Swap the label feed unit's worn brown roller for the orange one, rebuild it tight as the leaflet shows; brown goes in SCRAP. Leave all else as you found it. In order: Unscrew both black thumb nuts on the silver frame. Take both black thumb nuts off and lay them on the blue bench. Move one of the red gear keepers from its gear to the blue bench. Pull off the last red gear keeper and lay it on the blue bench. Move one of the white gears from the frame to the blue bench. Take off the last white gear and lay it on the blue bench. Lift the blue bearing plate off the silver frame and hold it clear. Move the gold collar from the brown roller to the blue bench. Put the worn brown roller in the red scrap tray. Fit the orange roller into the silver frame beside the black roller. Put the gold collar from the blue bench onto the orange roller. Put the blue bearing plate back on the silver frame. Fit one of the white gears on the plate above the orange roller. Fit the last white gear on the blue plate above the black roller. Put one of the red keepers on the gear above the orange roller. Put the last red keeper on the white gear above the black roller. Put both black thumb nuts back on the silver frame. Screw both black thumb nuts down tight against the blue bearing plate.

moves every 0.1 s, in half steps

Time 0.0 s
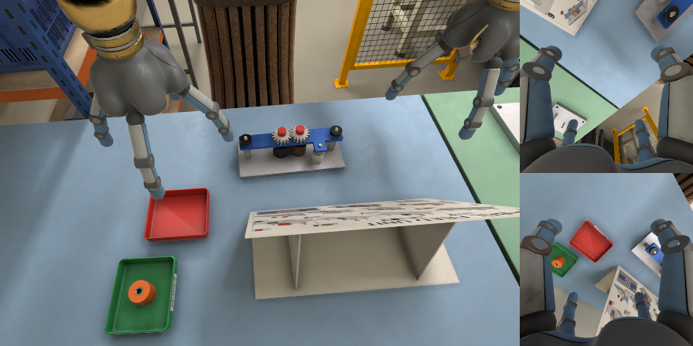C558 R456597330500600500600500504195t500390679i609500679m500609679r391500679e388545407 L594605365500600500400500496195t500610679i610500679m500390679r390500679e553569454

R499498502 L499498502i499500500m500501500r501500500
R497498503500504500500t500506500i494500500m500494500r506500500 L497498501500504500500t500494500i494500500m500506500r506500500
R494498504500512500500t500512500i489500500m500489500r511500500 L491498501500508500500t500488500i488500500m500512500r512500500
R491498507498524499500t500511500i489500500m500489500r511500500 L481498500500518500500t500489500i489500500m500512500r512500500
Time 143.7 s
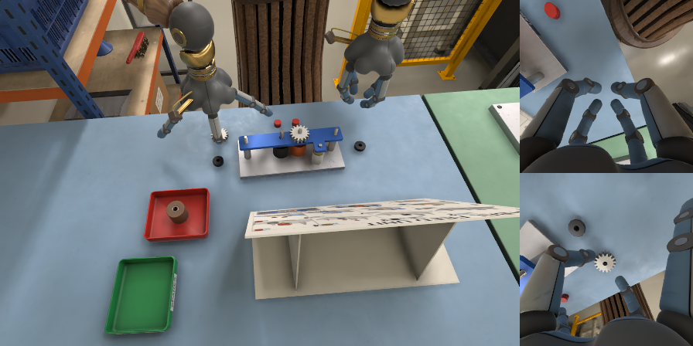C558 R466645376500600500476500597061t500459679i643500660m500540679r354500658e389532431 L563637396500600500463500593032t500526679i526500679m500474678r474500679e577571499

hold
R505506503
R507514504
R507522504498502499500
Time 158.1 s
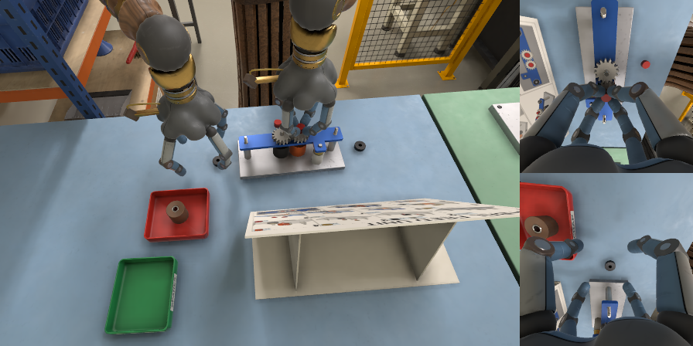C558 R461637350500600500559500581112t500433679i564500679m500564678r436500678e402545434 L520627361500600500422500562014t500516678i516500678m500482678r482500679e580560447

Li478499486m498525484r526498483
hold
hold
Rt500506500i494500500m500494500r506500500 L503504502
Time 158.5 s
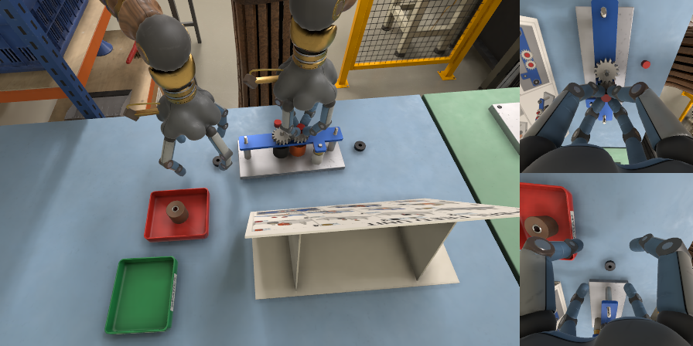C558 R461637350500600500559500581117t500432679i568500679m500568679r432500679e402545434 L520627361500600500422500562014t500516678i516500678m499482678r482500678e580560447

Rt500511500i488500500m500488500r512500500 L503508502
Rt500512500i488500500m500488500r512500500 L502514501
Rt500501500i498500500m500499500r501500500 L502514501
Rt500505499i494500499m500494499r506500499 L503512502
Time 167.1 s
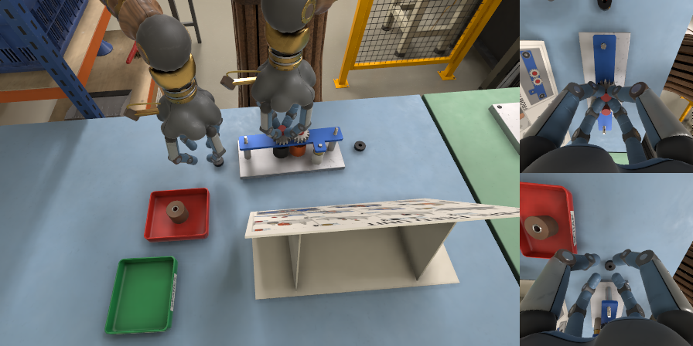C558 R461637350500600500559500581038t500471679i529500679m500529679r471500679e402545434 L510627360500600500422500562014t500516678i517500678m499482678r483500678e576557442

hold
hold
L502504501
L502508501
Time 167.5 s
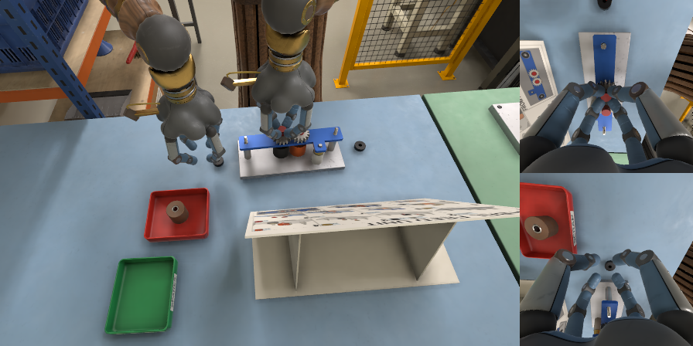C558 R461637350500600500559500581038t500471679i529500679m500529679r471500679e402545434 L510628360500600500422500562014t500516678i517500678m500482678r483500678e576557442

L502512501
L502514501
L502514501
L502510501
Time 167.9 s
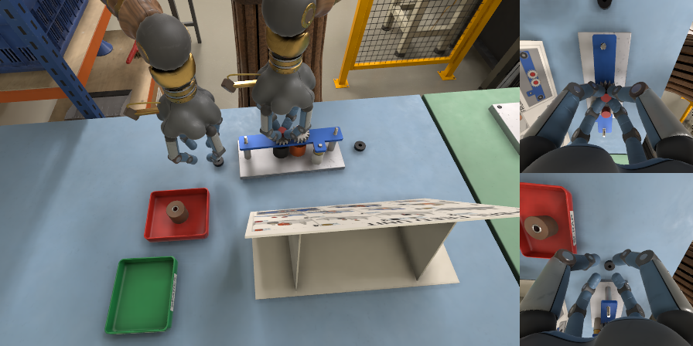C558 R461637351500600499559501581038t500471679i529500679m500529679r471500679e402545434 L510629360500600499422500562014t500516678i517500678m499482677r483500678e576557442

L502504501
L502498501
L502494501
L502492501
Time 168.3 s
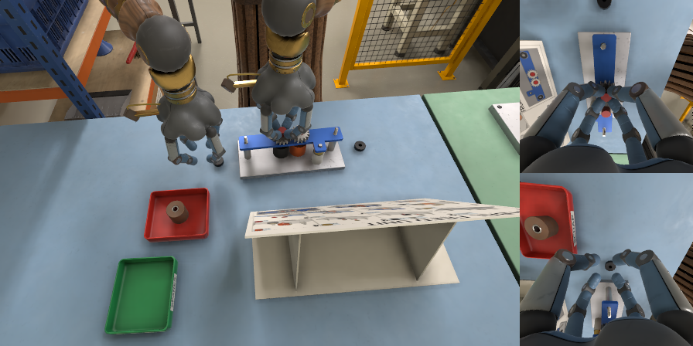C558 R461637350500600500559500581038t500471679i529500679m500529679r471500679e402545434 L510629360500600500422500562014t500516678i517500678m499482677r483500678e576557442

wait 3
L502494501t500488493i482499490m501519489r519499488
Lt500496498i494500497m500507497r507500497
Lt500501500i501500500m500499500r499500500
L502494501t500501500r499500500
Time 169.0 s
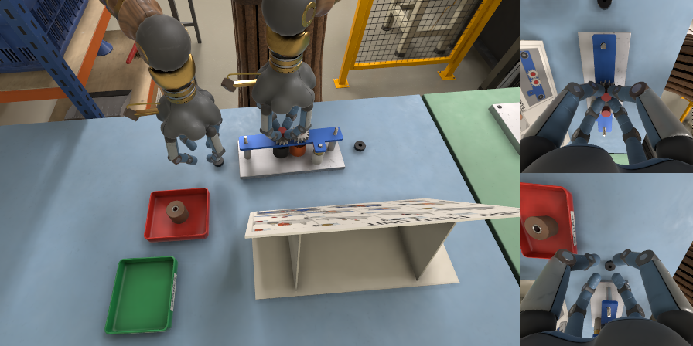C558 R461637350500600500559500581038t500471679i529500679m500529679r471500679e402545434 L510629360500600500422500562016t500517678i517500678m499482678r482500679e576557442

L502494501t500501499i501500499m500498499r499500499
L502492501t500498499i499500499m500501499r502500499
L502486504t500501499i502500500m500498500r499500499
R503500502 L509476505t500509500i509500501m500492501r492500499
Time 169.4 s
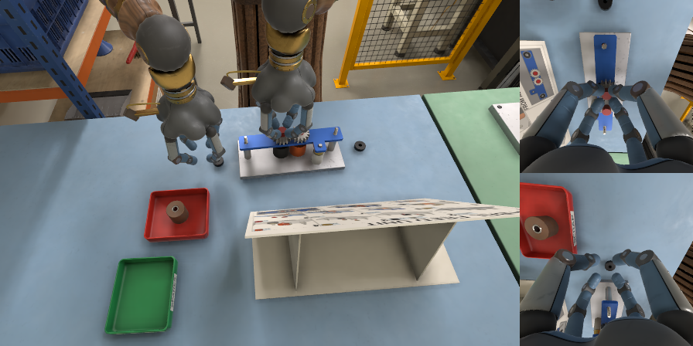C558 R461637350500600500559500581038t500471679i529500679m500529679r471500679e402545434 L510627360500600499422500562018t500518678i518500678m499480677r480500679e576557442

R512504507 L528466508t500511501i510500501m500491501r490500500
R523512512 L551460507
R533526515 L582470512m501496501
R536534517 L609488516i502500500e541520541
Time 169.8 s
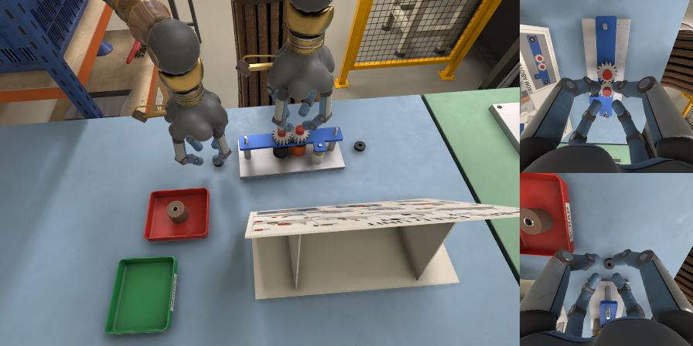C558 R465640352500600500559500581038t500471679i529500679m500529679r471500679e404546434 L520619361499600499422500562037t500529679i528500679m500472679r471500679e581560447

R527528514 L627504518
R510518506 L634514517
R502508504 L627532518
L616550516
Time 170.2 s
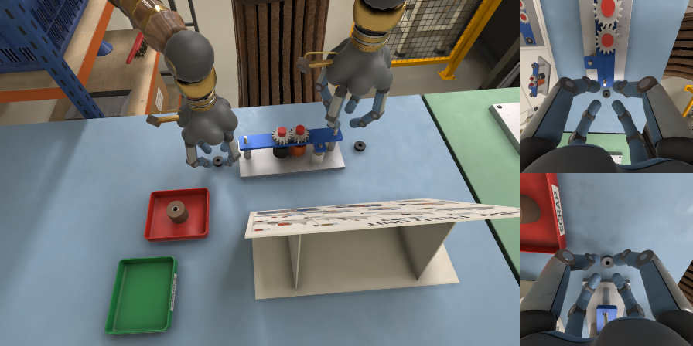C558 R469645353500600500559500581038t500471679i529500679m500529679r471500679e407548434 L548623364499600499422499562038t500529679i529500679m500471679r471500679e588566461

L591568512
L564580510
L535576507
L516564505
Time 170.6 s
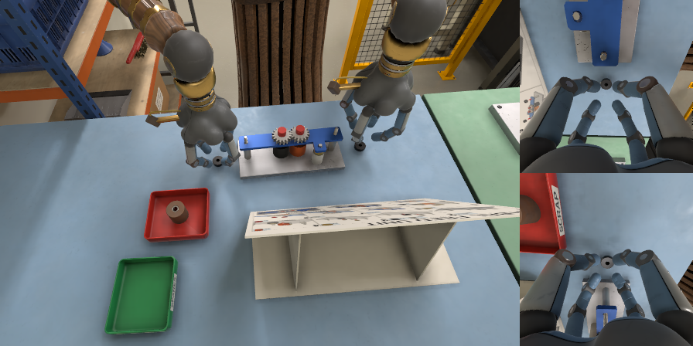C558 R468645353500600500559500581038t500471679i529500679m500529679r471500679e407548434 L562638365499600500422499562038t500529679i529500679m500471679r470500679e589567467

L505544503
L501526503
L500510504
L501502503
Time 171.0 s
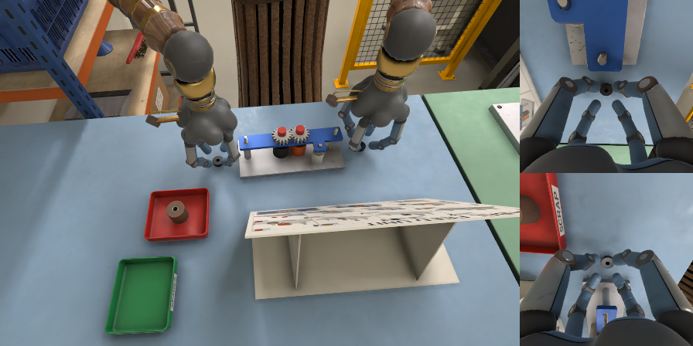C558 R468645353500600500559500581038t500471679i529500679m500529679r471500679e407548434 L563645366500600500422500562038t500529679i529500679m500471679r470500679e588568467

hold
hold
hold
R502506504 L503506502
R503514507 L503514502
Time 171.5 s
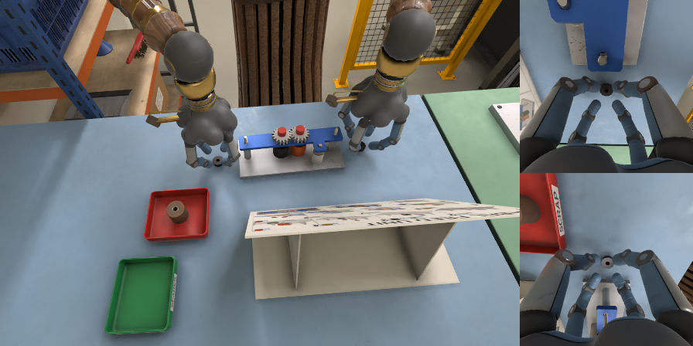C558 R468646353500600500559500581038t500471679i529500679m500529679r471500679e407548434 L563646365500600500422500562038t500529679i529500679m500471679r470500679e588568467

R503522507 L503522502501500498500
R502524504500500500500 L503524502
R501520503 L503518502
R501510503t500503500i498500500m500498500r503500500 L502510504t500497500i498500500m500503500r503500500
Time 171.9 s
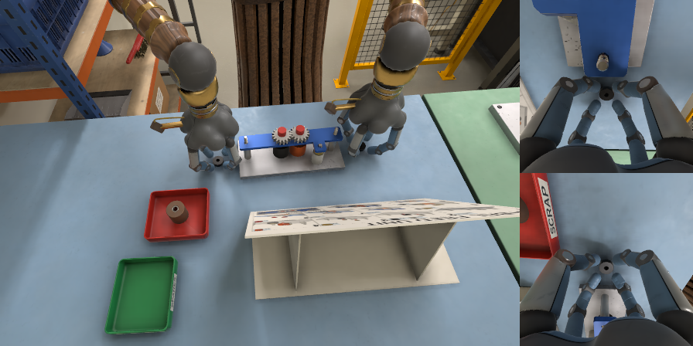C558 R469651354500600500559500581038t500471679i529500679m500529679r471500679e409549434 L563651365501600500422500562038t500529679i529500679m500471679r470500679e589567466

R501504503t500505500i496500500m500495500r505500500 L501504503499500502500t500495500i495500500m500505500r505500500
R501502503500500500500 L501502503t500495500m500506500
Rt500505500i496500500m500495500r505500500 Lt500495500i495500500m500506500r505500500
Rt500505500i496500500m500495500r505500500 Lt500495500i495500500m500506500r505500500
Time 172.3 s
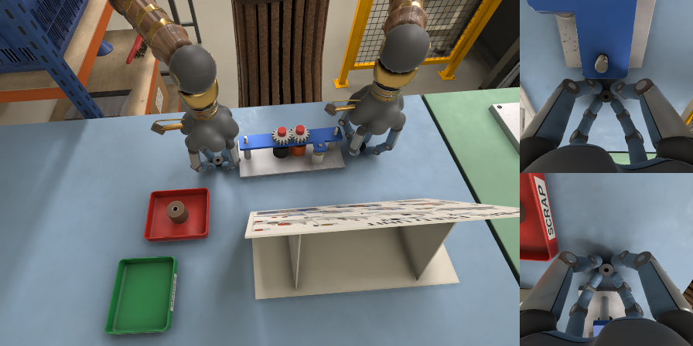C558 R469652354500600500559500581029t500476679i525500679m500524679r476500679e409549434 L563652365500600500422500562028t500524679i525500679m500476679r475500679e589567466

Rt500505500i496500500m500495500r505500500 Lt500499500i495500500m500501500r505500500
Rt500499500i495500500m500500499r501500500 Lt500500499i500500499r503500500
Rt500504498i495500498m500494497r506500497 Lt500493497i492500496m500510495r508500496
Rt500510494i488500493m500486492r513500492 Lt500487494i484500491m500518491r515500491
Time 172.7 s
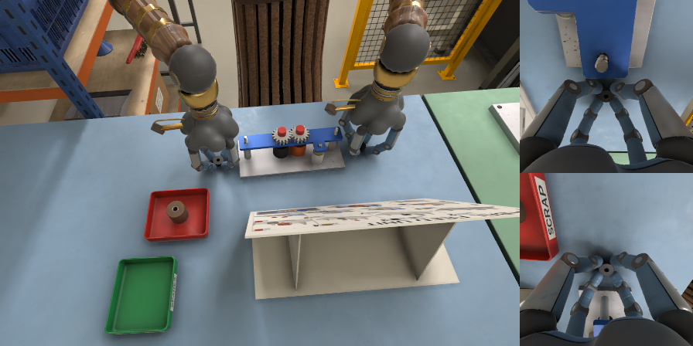C558 R469652354500600500559500581027t500477680i523500680m500523679r477500680e409549434 L563651365500600500422500562027t500524679i524500679m500477680r477500680e589567466

R502498501t500514493i483500490m500481490r519500490 Lt500484492i478500488m500523487r521500488
R502488501 L501490503
R501476503 L501476503r519499489
R501458503i483500490m499481490r517499490 L501456503500498500500
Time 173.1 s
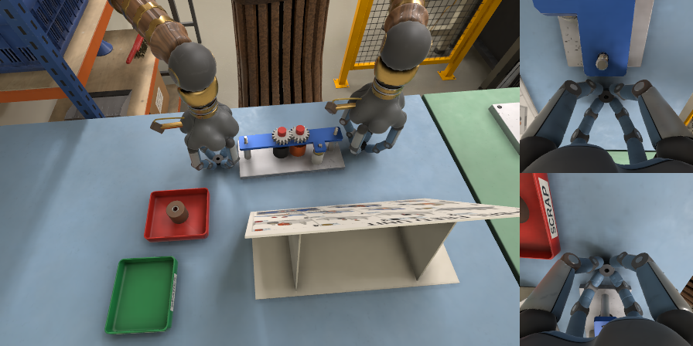C558 R469650354500600500559500581023t500479679i522500678m500522678r479500679e408549434 L563649365500600500422500562023t500522679i522500678m500479679r479501679e588567467

R502440504t500513493r518499490e487492499 L498440503500494500500i480501489
R505426503500496500500i482501490e484488495 L487428499500480500500
R512420503500488500500t500514492i481501489m499480489r519499489e481482484 L474422496500464500500
R530418504502472501500e483472466 L461418495501448498500
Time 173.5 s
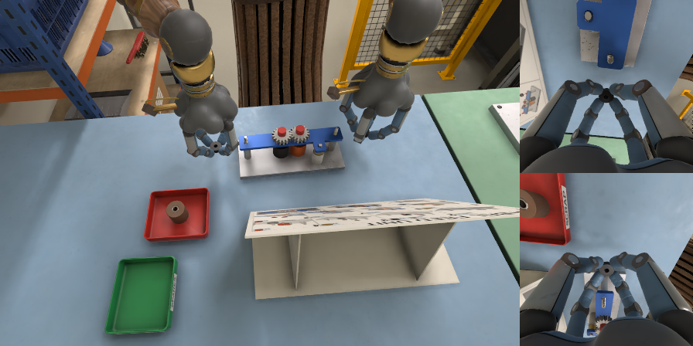C558 R470635354500600499556500583023t500479679i522500678m500522678r479500678e404546433 L560635365500600499413500549023t500522679i522500678m500479679r479501678e588567466

R545422506502454501500i481500490 L452424495503434499500
R557438506500444500500 L449438493502428501500
R560456508501440498500 L450456494500430500500e494490464
R558484509503442499500 L454484496500436500500
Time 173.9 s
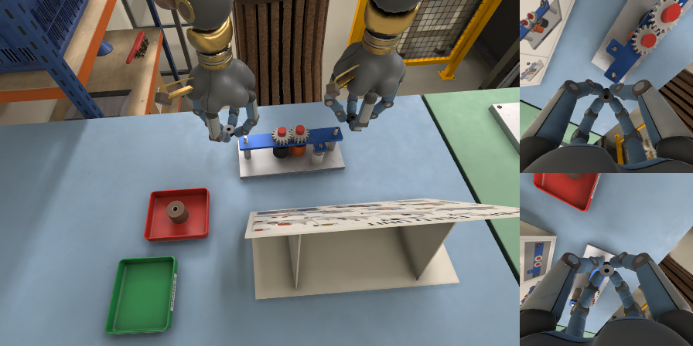C558 R481621355500600500520500598023t500479678i522500678m500522678r479500678e401538422 L549621363501600500400501500023t500522679i522500678m500479679r479501678e586565460

R549508508500450500500 L463508496499446502500m502521488
R532518505500468500500 L475518499499466502500
R514514504500486500500 L490514501499484502500
R507506504 L499506502499494502500
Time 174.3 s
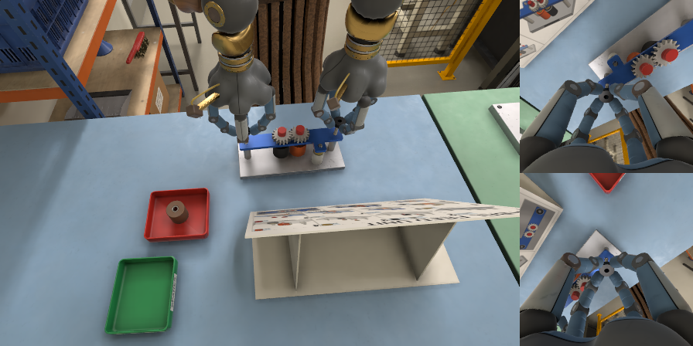C558 R488624356499600500494500600023t500479678i522500678m500522678r479500678e404536414 L543624362501600500404501473023t500522679i522500678m500479679r479500678e584565458

L501502503
R501498503
hold
hold
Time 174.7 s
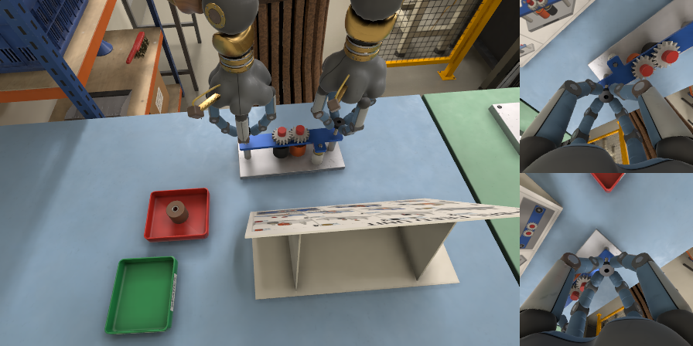C558 R488625356500600500494500600023t500479678i522500678m500522678r479500678e404536415 L543625362500600500404500471023t500522679i522500678m500479679r479500678e584565458

hold
R502500504498500499500 L501500505
R502502504 L503502507
R501504503 L501504505
R501506503 L501506503
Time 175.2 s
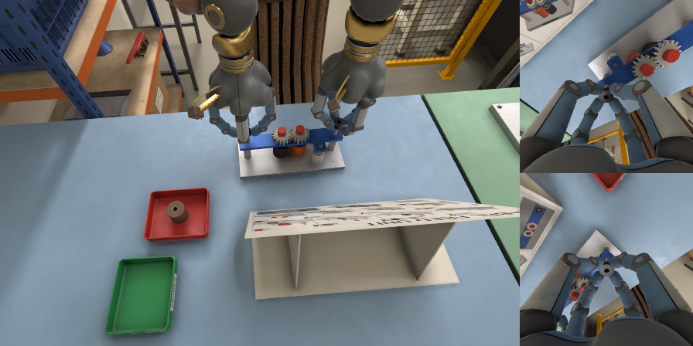C558 R488625356500600500494500600023t500479678i522500678m500522678r479500678e404536415 L543625363500600500404500472023t500522679i522500678m500479679r479500678e584565458

R502506501 L501508503
R502506501 L502506501
L502504504
R502500504 L502502504
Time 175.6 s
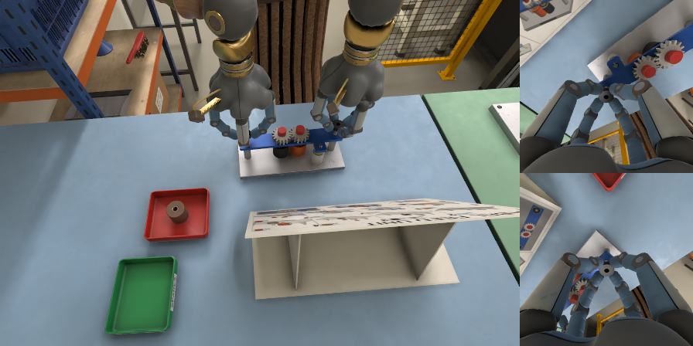C558 R488627356500600500494500600023t500479678i522500678m500522678r479500678e404537415 L543627362500600500404500472023t500522679i522500678m500479679r479500678e584565459

hold
hold
hold
R501506503 L501506503
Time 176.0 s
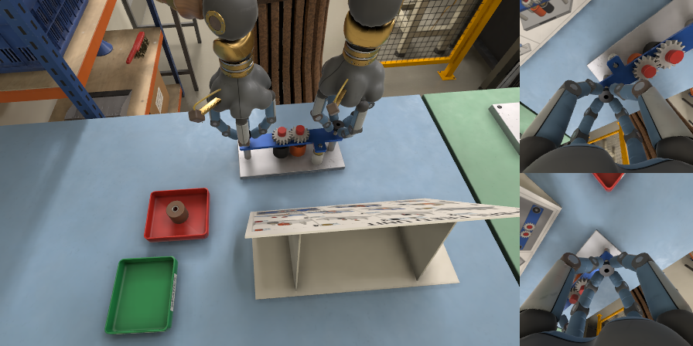C558 R488627356500600500494500600023t500479678i522500678m500522678r479500678e404537415 L543627362500600500404500472023t500522679i522500679m500479679r479500678e584565459

R501514503 L501514503
R501516503i481501489r519498489 L502516504
R501514503 L502514504
L501508503
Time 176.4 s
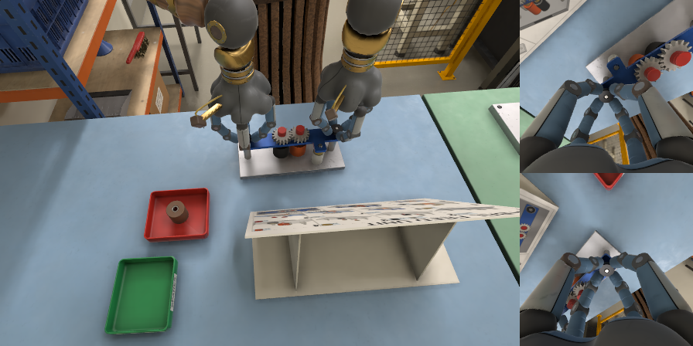C558 R488631356500600500494500600023t500479678i522500678m500522678r479500678e405538416 L543631362500600500404500472023t500522679i522500678m500479679r479500678e584565459

hold
R502500501
hold
R502498501500506500500e508510507 L502500504500506500500
R502498501500540500500 L502500504500540500500
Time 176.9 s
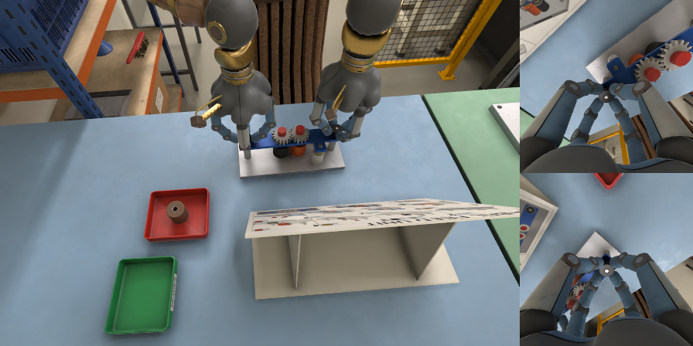C558 R488631356500600500496500600023t500479678i522500678m500522678r479500678e406539416 L543631362500600500404500473023t500522679i522500678m500479679r479500678e584565459

R502500501500578500500 L502500504500578500500
R502500501500594500500 L502500504500598500500t500485492i480502489
R503498502500598500500e550560560 L501500503501600498500
R503500502499598502500 L501500503501600498500e518492481
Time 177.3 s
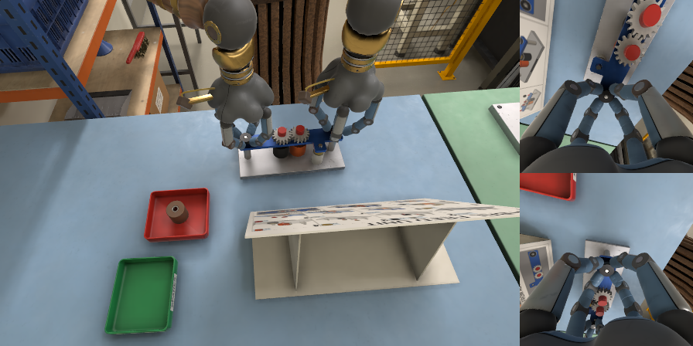C558 R488631356501600500556499583023t500479678i522500678m500522678r479500678e413550428 L543631362500600500408500538023t500521679i522500678m500479679r479500678e586565458

R503500502499598502500 L502500504502600501500
R503498502499598502500 L503500502502598501500
R503498502500598500500 L501500503500598500500
R503500502500598500500e581546551 L501500503500598500500
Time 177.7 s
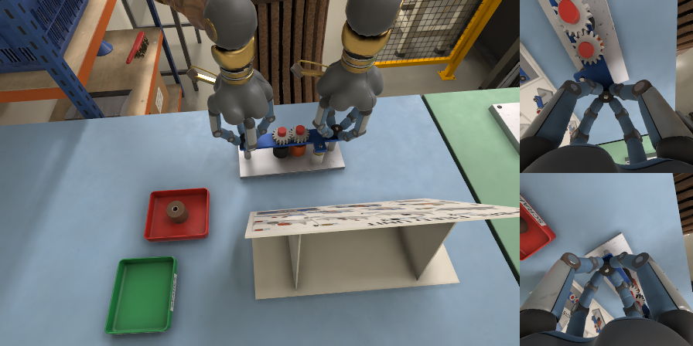C558 R488631356501600500597499523023t500479678i522500678m501522678r480500678e426560440 L543631362500600500459500591023t500521679i522500678m500478679r479500678e589564456

R503500502499600502500 L501500503500600500500
R503498502499600502500 L501500503500600500500e523490481
R503498502499598502500 L501500503502600501500
R503500502500600500500t500514493m497481489 L501500503502600501500
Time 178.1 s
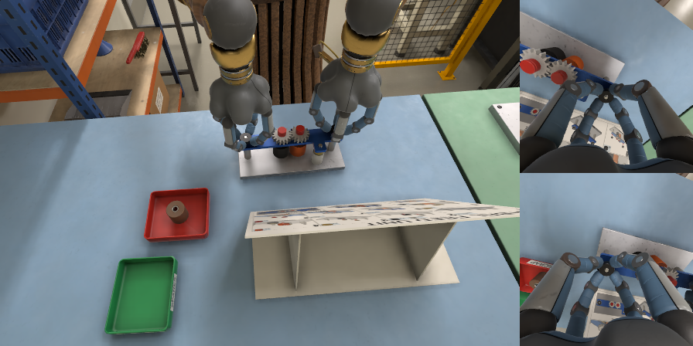C558 R488631356501600500591499460023t500479678i522499678m501521678r480500678e445568451 L543631362500600500524500597023t500521679i522500678m500478679r479500678e594563454

R503498502500602500500e609520532 L501500503500602500500
R503498502499602502500 L501500503500604500500
R503500502499602502500 L501500503500604500500
R503498502500602500500 L501500503500600500500e534482474
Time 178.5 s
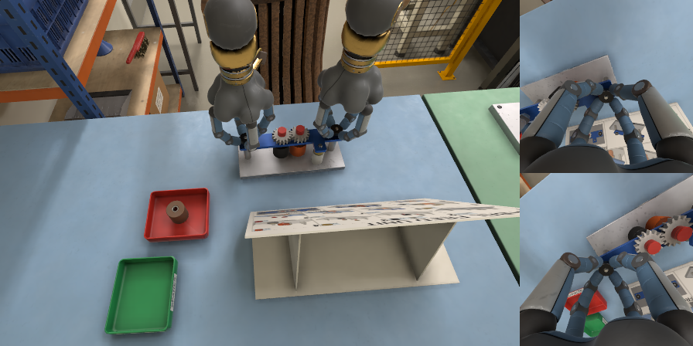C558 R488631356501600500529500404023t500478679i522499678m500520678r479499678e462571457 L543631362500600500590500544023t500521679i521500678m500478679r479500678e599561450

R503498502500600500500i481503490m498482491r519500490 L501500503500598500500
R503500502499596502500 L501500503502598501500
R503498502497594501500 L501500503502596501500
R503498502498594499500 L501500503500594500500m503521489r520498489
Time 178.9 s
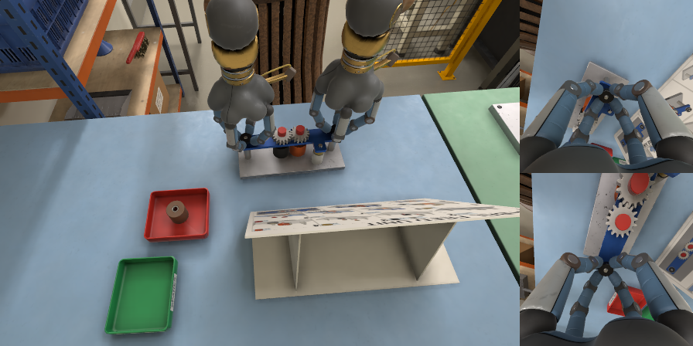C558 R488631356500600500458500409023t500478679i521500678m498521678r478499679e464571457 L543631362500600500596500471023t500521679i521500678m500479679r479500678e606556445

R502500501498594499500 L501500503500594500500
R503500502498594499500t500515492i483501490m501482490r521501488 L503500502502594501500e537468462
R503500502498594499500 L503500502502594501500
R502500501498594499500i484500491m501482490r520500489 L502500501500596500500t500486492i482502490m503520489r519499489
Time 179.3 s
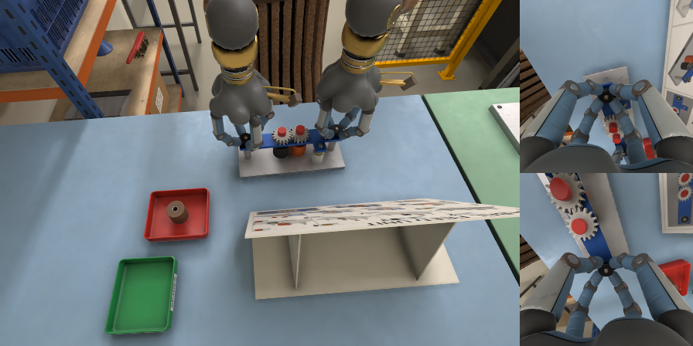C558 R488631356500600500409500459023t500479679i521500678m499521679r478499679e464571457 L543631362501600500553500415023t500521679i521500678m500479679r479500678e614550437

R502500501498594499500t500507497i492500496m500491496r510500495 L501500503499596502500t500493497i491501496m501510496r509499496
R502500501498594499500t500499500i500501500m499500500r500499500 L502500501501594503500t500501500i499500500m499500500r500500501
R502500501500582500500i501500500m500501500r499499500 L503500502502582501500i501500500m500499500r499500500
R502500501500548500500t500498500i501500500m500501500r499499500 L502502501500546500500t500501500i502500500m501498500r499500500
